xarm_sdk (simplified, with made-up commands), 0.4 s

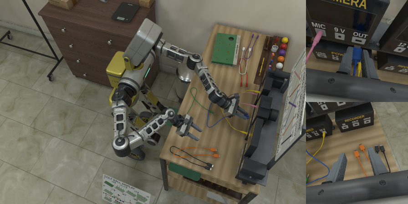R 500 -241 1004, 82 -2 -57, -2 -100 0, 45. L 712 -32 988, 88 -2 -48, -2 -100 0, 19. Base. Camera 582 -847 2292, -26 47 -84, 93 37 -7
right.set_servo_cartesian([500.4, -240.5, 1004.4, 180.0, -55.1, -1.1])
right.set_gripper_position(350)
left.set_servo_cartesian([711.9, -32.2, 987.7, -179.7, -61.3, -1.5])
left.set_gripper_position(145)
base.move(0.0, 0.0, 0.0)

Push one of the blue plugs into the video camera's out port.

right.set_servo_cartesian([500.3, -240.4, 1004.5, 180.0, -55.1, -1.1])
left.set_servo_cartesian([712.8, -32.6, 986.2, -179.6, -61.4, -1.6])
left.set_gripper_position(0)
base.move(0.2, 0.0, 0.0)
